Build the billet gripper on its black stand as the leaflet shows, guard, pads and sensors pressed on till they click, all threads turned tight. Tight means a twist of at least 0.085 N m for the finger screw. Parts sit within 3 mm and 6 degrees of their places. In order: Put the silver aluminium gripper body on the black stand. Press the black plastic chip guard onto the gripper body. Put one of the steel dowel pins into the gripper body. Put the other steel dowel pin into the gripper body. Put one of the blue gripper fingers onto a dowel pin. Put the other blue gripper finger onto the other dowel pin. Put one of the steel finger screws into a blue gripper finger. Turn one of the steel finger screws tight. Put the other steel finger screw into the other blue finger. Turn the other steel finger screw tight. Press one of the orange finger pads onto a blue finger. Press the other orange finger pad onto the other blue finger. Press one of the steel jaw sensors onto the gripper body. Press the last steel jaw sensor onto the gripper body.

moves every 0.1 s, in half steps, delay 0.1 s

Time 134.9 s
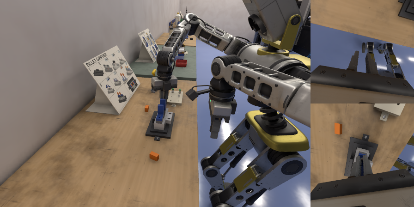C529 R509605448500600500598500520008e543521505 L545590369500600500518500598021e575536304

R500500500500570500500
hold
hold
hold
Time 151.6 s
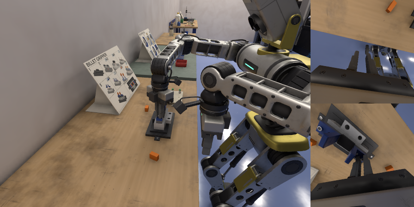C529 R504604418500600500560500420009e533541484 L535590352500600500518500598021e584542299

R499500501500614500500
R499500501500616500500
R499500501501616501500
R499500501501614501500e503484494
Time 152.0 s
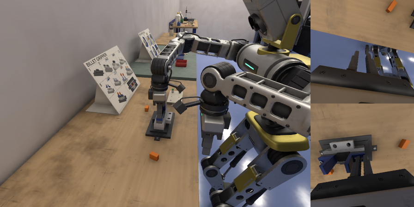C529 R504604418500600500483500401009e533539483 L535590352500600500518500598021e584542299

R499500501500614500500
R499500501500616500500
R499500501501616501500
R499500501501614501500
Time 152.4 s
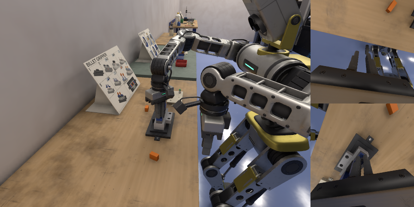C529 R503604418500600500415500447009e534537483 L535590352500600500518500598021e584542299

R500500503500614500500e503482494
R500500503500614500500
R500500503501614499500
R500500503501614499500
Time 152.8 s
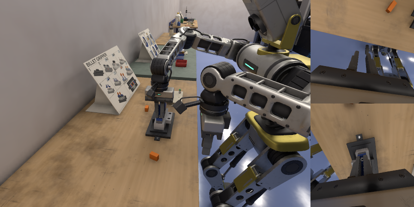C529 R503604418500600500404500528009e534534482 L535590352500600500518500598021e584542299

R500500503501614501500
R500500503501614501500e507476490
R500500503501614499500
R501500501501614499500
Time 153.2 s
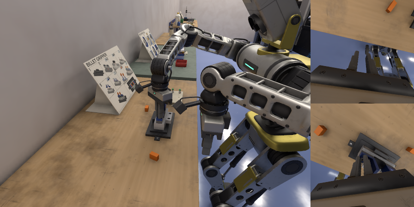C529 R503604418500600500456500590009e535530480 L535590352500600500518500598021e584542299

R501500501501614499500
R501500501500614500500
R501500501501614501500
R501500501503612500500
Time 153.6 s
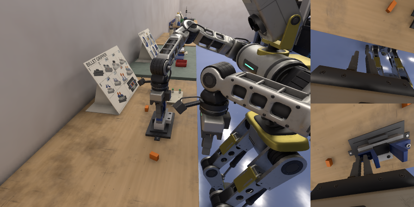C529 R503604418500600499538501592009e537526478 L535590352500600500518500598021e584542299

R500500500501612499500e510476479
R500500500500614500500
R500500500500614500500
R500500500500612500500
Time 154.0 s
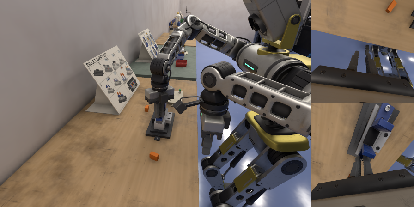C529 R503605419500600500594500534009e539521475 L535590352500600500518500598021e584542299

R500500500500606500500
R500500500500568500500
hold
hold
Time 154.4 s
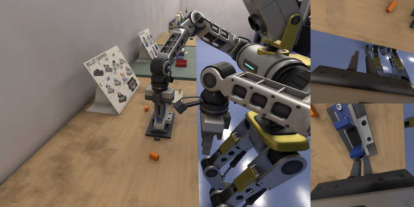C529 R503605419500600500594500465009e541518471 L535590352500600500518500598021e584542299

hold
R500500500500500500510
R500500500500500500508
hold
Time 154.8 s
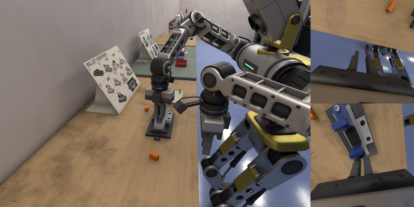C529 R503605419500600500593500464019e541518471 L535590352500600500518500598021e584542299

hold
R500500500500476500500
R500500500500430500500
R500500500500398500500
